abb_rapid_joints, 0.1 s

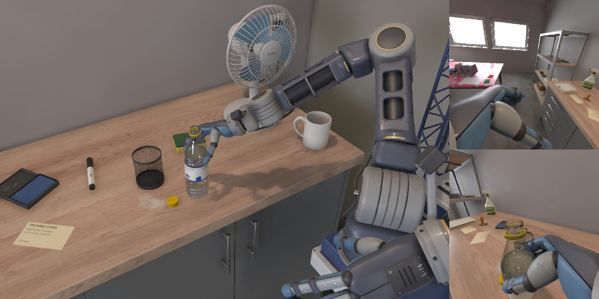R joints -43 -58 -105 127 39 -5 -43, 436 -549 140, 72 26 -64, 34 -94 0, 54, tips 12 4 105, 18 70 105, 3 72 105, -11 68 102. L joints -41 -31 -26 131 8 20 42, 541 32 402, 24 -76 -61, -95 -32 3, 81, tips 13 10 103, 18 -89 104, 3 -89 105, -11 -90 102. Torso joints 584. Camera 779 252 798, -38 -71 -60, -88 47 -1
T_ROB_R: MoveAbsJ [-43.4,-58.2,-104.7,126.9,38.9,-4.8,-43.2], vmax, fine, tool0;
T_ROB_R: g_MoveTo 54.5;
T_ROB_R: Set_thumb [11.7,4.0,105.2];
T_ROB_R: Set_index [17.7,69.9,105.2];
T_ROB_R: Set_middle [3.0,72.2,105.0];
T_ROB_R: Set_ring [-10.7,68.3,101.8];
T_ROB_L: MoveAbsJ [-40.6,-31.4,-26.5,130.7,7.7,20.0,41.9], vmax, fine, tool0;
T_ROB_L: g_MoveTo 80.6;
T_ROB_L: Set_thumb [12.6,10.3,103.3];
T_ROB_L: Set_index [17.8,-89.0,104.3];
T_ROB_L: Set_middle [3.3,-89.5,105.3];
T_ROB_L: Set_ring [-10.6,-90.1,102.1];
Set_torso [584.4];

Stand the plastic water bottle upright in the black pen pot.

T_ROB_R: MoveAbsJ [-42.6,-54.3,-103.8,126.4,40.4,-2.1,-41.7], vmax, fine, tool0;
T_ROB_R: g_MoveTo 39.9;
T_ROB_R: Set_thumb [13.6,25.3,103.6];
T_ROB_R: Set_index [17.6,57.2,103.7];
T_ROB_R: Set_middle [3.2,68.4,104.9];
T_ROB_R: Set_ring [-10.4,65.1,101.3];
